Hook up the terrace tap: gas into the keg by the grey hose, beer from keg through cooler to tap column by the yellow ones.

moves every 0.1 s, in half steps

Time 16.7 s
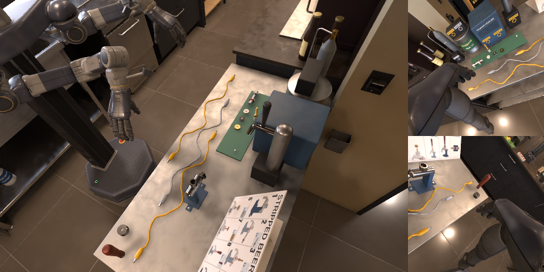C556 R420659381502600501490502401096t515488623i521606624m504606625r487607622l472604602e363644444 L451639470500600500406500534096t515512623i521394624m504394625r487393622l472396602e402630540

R497498499 L497498499
B502502499
B507506498
B514513496
B522519493
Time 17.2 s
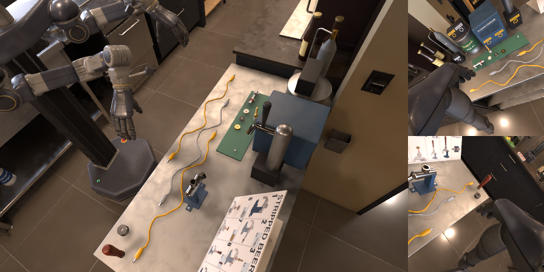C556 R423658381502600502489502401096t515488623i521606624m504606625r487607622l472604602e367644445 L453638470500600500406500535096t515512623i521394624m504394625r487393622l472396602e407630541

B529525491
B535530489
B539534487
B543537486
B547540485
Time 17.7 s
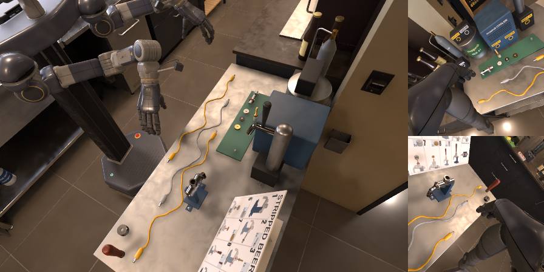C556 R447658386502600501484502401096t515488623i521606624m504606625r487607622l472604602e391644451 L483638473500600500408500540096t515512623i521394624m504394625r487393622l472396602e435630545

B550542485
B551544484
B551544484
B550543484
B549542485
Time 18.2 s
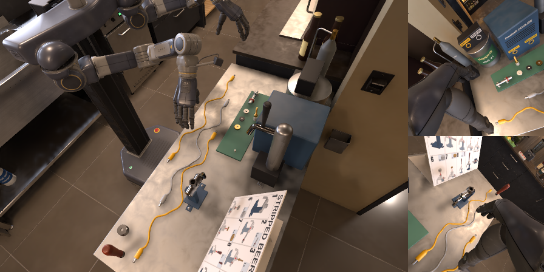C556 R478659389501600501478501402096t515488623i521606624m504606625r487607622l472604602e425644458 L519639475500600500411500545096t515512623i521394624m504394625r487393622l472396602e475630549

B546540485
B542536486
R494500499 B537532488
B532528490
B526522492
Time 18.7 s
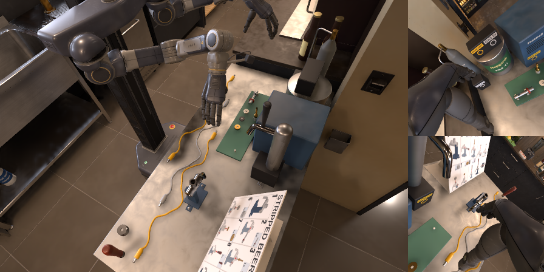C556 R501659391502600501474502404096t515488623i521606624m504606625r487607622l472604602e453644462 L546639474500600500413500549096t515512623i521394624m504394625r487393622l472396602e507630551

B519516494
B512511496
hold
hold
hold
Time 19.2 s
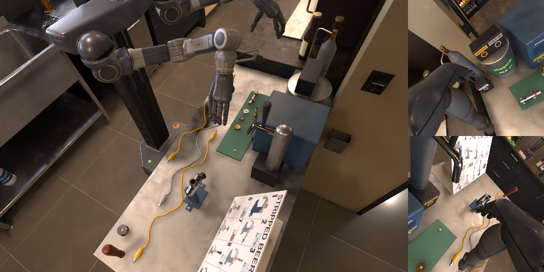C556 R505659391502600501473502404096t515488623i521606624m504606625r487607622l472604602e460644463 L550638474500600500414500550096t515512623i521394624m504394625r487393622l472396602e515630551

hold
L502502499
hold
hold
hold
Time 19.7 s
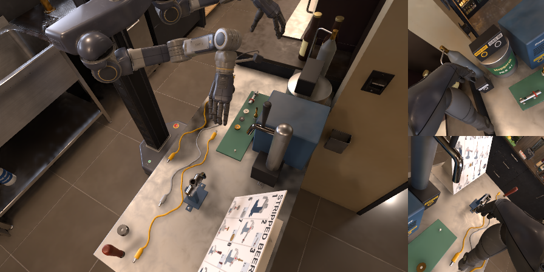C556 R505659391502600501473502404096t515488623i521606624m504606625r487607622l472604602e460644463 L551639473500600500414500550096t515512623i521394624m504394625r487393622l472396602e515630551

hold
hold
Li498500500m500512501r500507501l500501501
Li496500500m500543488r500533498l501518507
Li495500500m501559464r501562474l505549500
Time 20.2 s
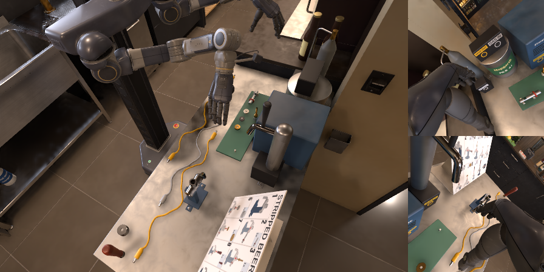C556 R505659391502600501473502404096t515488623i521606624m504606625r487607622l472604602e460644463 L551639473500600500414500550089t515512623i518395624m504422621r488414622l472406607e515630551

Lm502546454r502556453l507563474
Li498500500m502522464r501532449l505545454
Lm501505484l501518458
Lm501502493r501501488l500501479
Lm500500495r500500496l501500496
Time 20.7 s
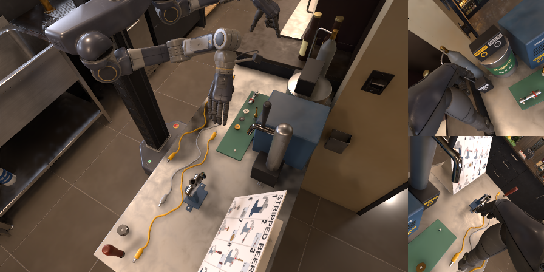C556 R505659391502600501473502404096t515488623i521606624m504606625r487607622l472604602e460644463 L550639473500600500414500550072t515512623i516395624m506457577r490460568l478461562e515630551

Rm500499500 Lr500500498l501500498
Ri498500500m500488501r500494501l500499500
Ri496500500m500457488r500467498l502482507
Ri495500500m502442464r502438474l505451500
Rm502454454r502443453l507437475
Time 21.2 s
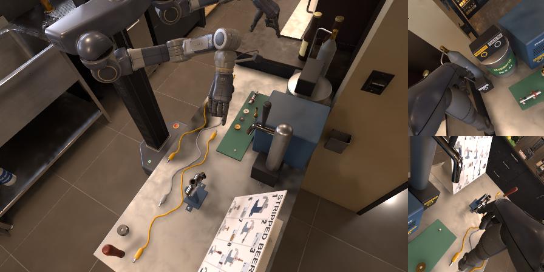C556 R505659391502600501473502404077t515488623i517605624m504555604r487557610l474571608e460644463 L550639473500600500414500550072t515512623i516395624m506456574r490460566l479461560e515630551

Ri498500500m502478464r503467451l505454453
Rr502492471l503482460
Rm500498493l500499479
Rm500500495l501500496
R497500500r500501496l501501496
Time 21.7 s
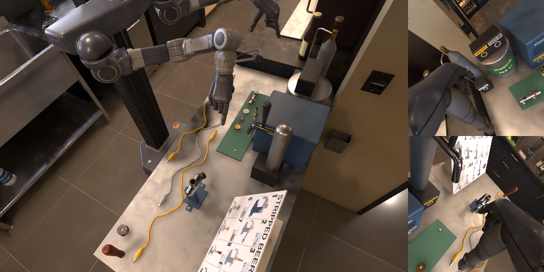C556 R505659391502600501473502404072t515488623i516605624m506543575r490539570l479538562e460644463 L550639473500600500414500550072t515512623i516395624m506456574r490460566l479461560e515630551

R497504500503496500500
R496510498503490500500
R493516498506482501500e496502508
R490524497507476502500r500500499e494500512
R488530497507470502500e490500517 L497498500
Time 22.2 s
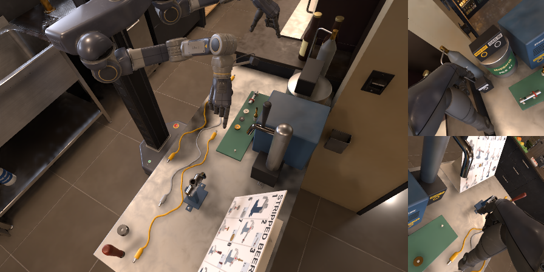C556 R504663390500600506488506401072t515488623i516605624m506544574r490540567l479539559e459644465 L550638473500600500414500550072t515512623i516395624m506456574r490460566l479461560e515630551

R484538495507464502500e489504518
R477542492505460504500e487508520
R469544488502458506500e484508522
R461548484498456507500e482508523
R451550482493456508500e479510526
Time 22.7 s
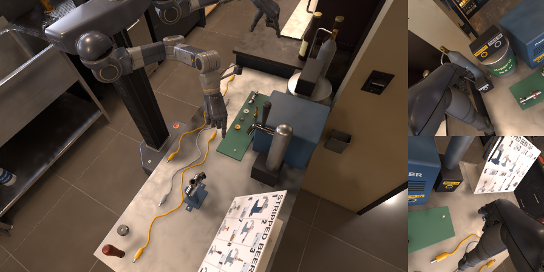C556 R496676387491599506527509404072t515488623i516605624m506544574r490540566l479539559e454646472 L551639473500600500414500550072t515512623i516395624m506456574r490460566l479461560e515630551

R439548478488458511500e478510527
R428544474485460514500e478508527
R417542470480464517500e477512522
R409534466477468522500e477510522
R404526465475470526500e478506521
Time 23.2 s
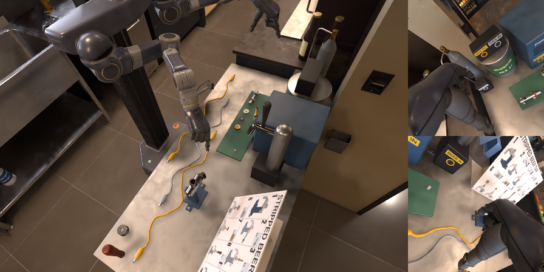C556 R474687379476596484557501418072t515488623i516605624m506544574r490540566l479539559e448648479 L551639473500600500414500550072t515512623i516395624m506456574r490460566l479461560e515630551

R400518467473474528500e477508520
R400510470474478529500e479508518
R402500473477482530500e482506516
R410494477479486528500e484506512
R423492480479490526500e484504512
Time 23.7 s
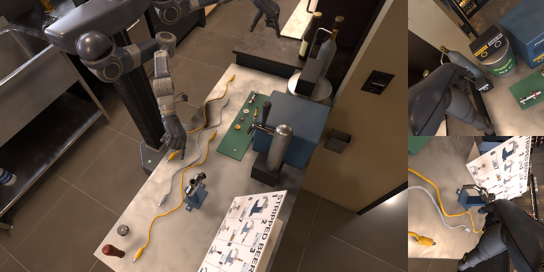C556 R450688371459582460570501429072t515488623i516605624m506544574r490540566l479539559e442650484 L551639473500600500414500550072t515512623i516395624m506456574r490460566l479461560e515630551

R436492485484492522500e489502508
R453490490489496516500e492502506
R471494494494498509500e495504504
R486498495
R495500496498500501500
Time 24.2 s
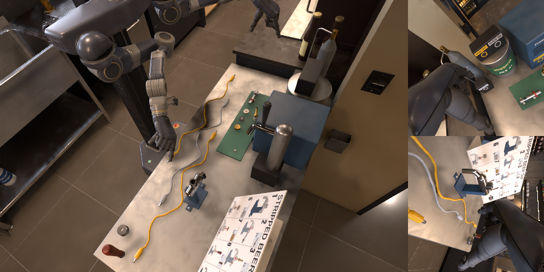C556 R439686368451572451573503432072t515488623i516605624m506544574r490540566l479539559e440651485 L551639473500600500414500550072t515512623i516395624m506456574r490460566l479461560e515630551

hold
R498500501
hold
Re491528494
Re478562487
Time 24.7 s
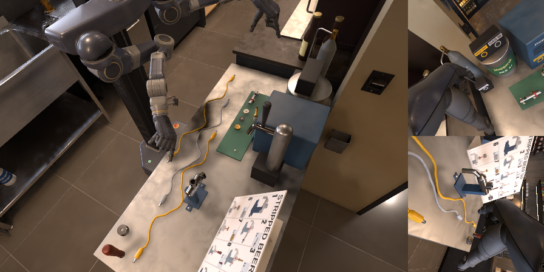C556 R439686368451572451573503432072t515488623i516605624m506544574r490540566l479539559e439654486 L551639474500600500414500550072t515512623i516395624m506456574r490460566l479461560e515631551

Re469580478
Re464584472
Re462584463
Re462578459
Re461572454
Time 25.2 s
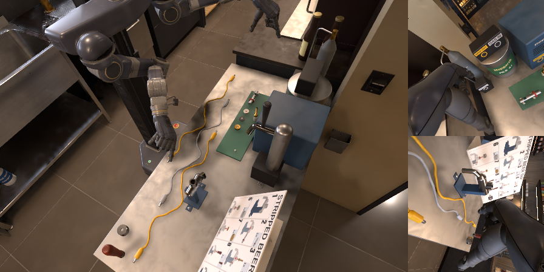C556 R439686368451572451573503432072t515488623i516605624m506544574r490540566l479539559e428676478 L551639473500600500414500550072t515512623i516395624m506456574r490460566l479461560e515631551

Re463566450
Re465562444
Re463556440
R497498500e450570420
Re456554425
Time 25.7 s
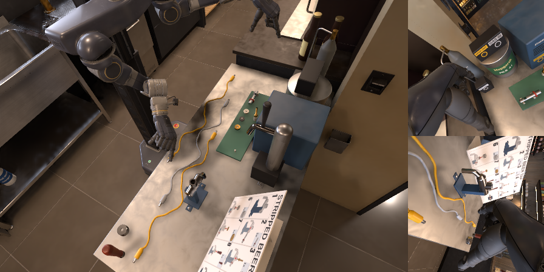C556 R439686368451571450573503432072t515488623i516605624m506544574r490540566l479539559e417693463 L551639474500600500414500550072t515512623i516395624m506456574r490460566l479461560e515631551

Re468536437
Re470530440
Re472524443
Re477518450
Re484512462
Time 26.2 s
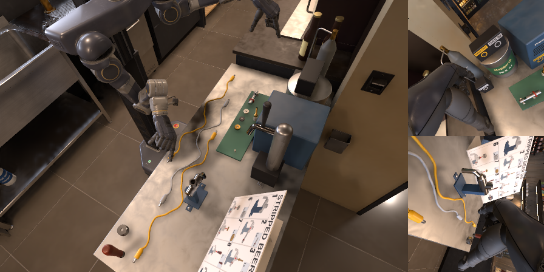C556 R439686368451572451573503432072t515488623i516605624m506544574r490540566l479539559e408702447 L551639473500600500414500550072t515512623i516395624m506456574r490460566l479461560e515631551

hold
hold
hold
L497502500
L497512500503502498500
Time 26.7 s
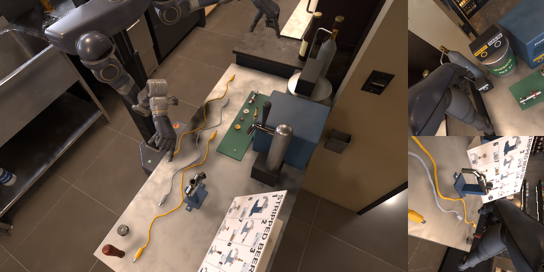C556 R439686368451572451573503432072t515488623i516605624m506544574r490540566l479539559e407702444 L551639473500600500414500550072t515512623i516395624m506456574r490460566l479461560e515631551

L498532497511504494500e502520493
L496556495520506493500e505536484
L491578492524510489500e504548479
Re500500497 L484594489529516486500e502560479
L472602486534522482500e497570472
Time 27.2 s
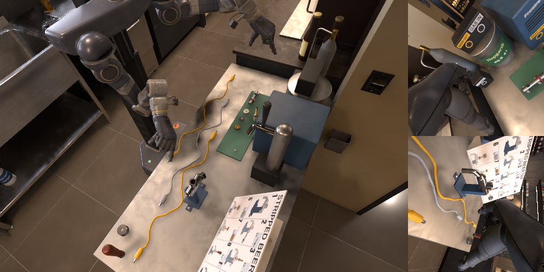C556 R439686368451572451573503432072t515488623i516605624m506544574r490540566l479539559e407703444 L549659472511597521419496559072t515512623i516395624m506456574r490460566l479461560e516642547

R497500500 L457602480534526479500e492576466
L442598473533530478500e486580465
L430586467529536476500e480580463
L420572463525538474500e475580464
L412558463519536476500e471574464
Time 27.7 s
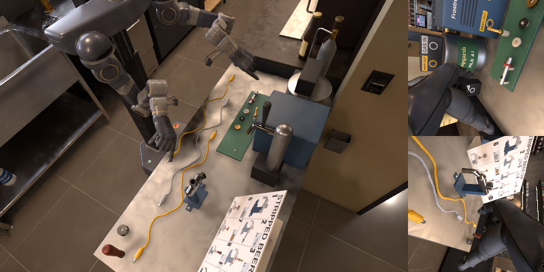C556 R439686368451572451573503432072t515488623i516605624m506544574r490540566l479539559e406702444 L532683464542582538441493580072t515512623i516395624m506456574r490460566l479461560e511663538

L410542467514534479500e466568468
L414526472508532481500e465560474
L422514476504528485500e469550478
L437506482502522489500e472538483
L453502488500514493500e480526487
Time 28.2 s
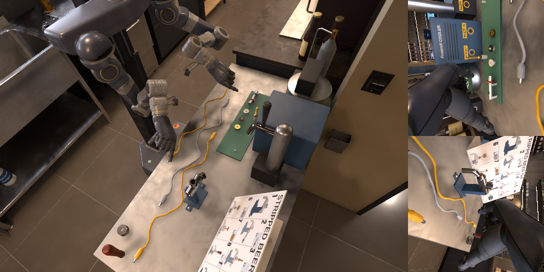C556 R439686368451572451573503432072t515488623i516605624m506544574r490540566l479539559e406702444 L513688457563572529463496593072t515512623i516395624m506456574r490460566l479461560e503678531

L471500494499508496500e488516494
hold
hold
hold
R492504483500498500500t500507501i499493501 L496506495498496501500t500493501i500507501
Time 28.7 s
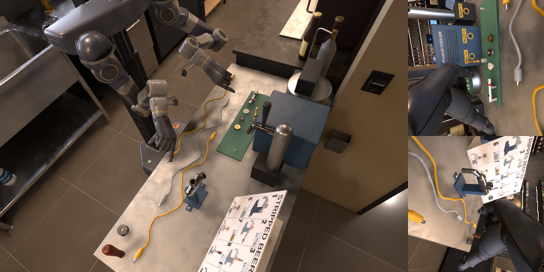C556 R439686367451572451573503432071t515488623i516605624m506544574r490540566l479539559e406702444 L511688457564572527464497593072t515512623i516395624m506456574r490460566l479461560e501680530

R485510464500494500500t500512501i499489501 L493516490498492501500t500488501i500511501
R480516443502492499500t500512501i500488501 L489524486500488503500t500488501i500512501
R475522426500490500500t500513500i500487500 L488530481500484503500t500487500i500514500
R477528420500486500500t500513500i500487500 L489532478498482501500t500487500i500514500
R483532420500484500500t500509500i500494500 L490534480498482501500t500491500i500506500
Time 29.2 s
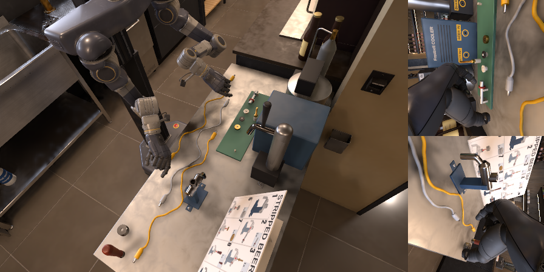C556 R434692349455572447579504439041t515508624i515585625m506544574r490540566l479539559e407703440 L508696452558573535452497588041t515492624i516416625m506456574r490460566l479461560e498684523

R494536425499484498500t500515500i501486500m500500499r500500499l500500499 L490534483498482504500t500485500i500514500m500500499r500500499l500499498
R504542432499484498500t500503500i500496500m501500500r499500500l500499500 L491532484498484504500t500497500i500503500m500500501r500501500l500500499
R514546449500484500500t501512499i501487499m500500499r500500499l500500499 L493528488498486501500t500489499i500513499m500500499r500500499l500500499
R522542466500484500500t500498500i500503500m500500501r500500501l500500501e505500496 L493524490498486501500t500502500i500497500m500500501r500500501
R522532483499488498500e498500501 L495516494498490501500
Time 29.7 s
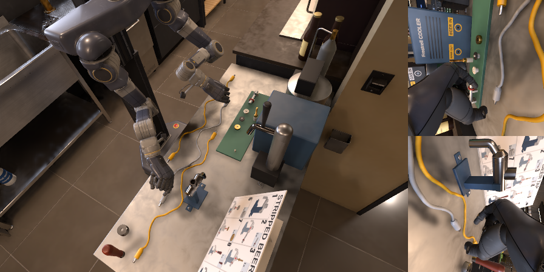C556 R437703334463572441587504451027t516517624i516576625m506544574r490540566l479539559e411702437 L506704448551575542440496580028t515483624i516424625m506456574r490460566l478461559e494687516

R519522496499494498500 L496510498498494501500
R511510502 L497504500
Rr500500499
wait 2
L500500503
hold
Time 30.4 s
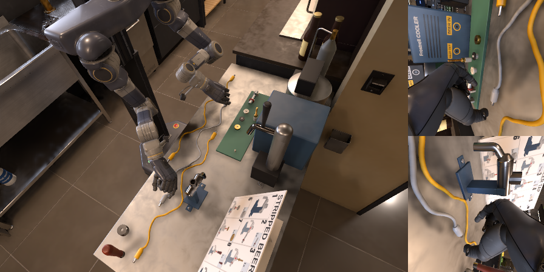C556 R440706334465572441588504452033t515514624i516580625m506544574r490540566l479539560e410702437 L506705448550576542438497579033t515486624i516420625m506456575r490460566l478461559e494688515

hold
R497496502
hold
hold
hold
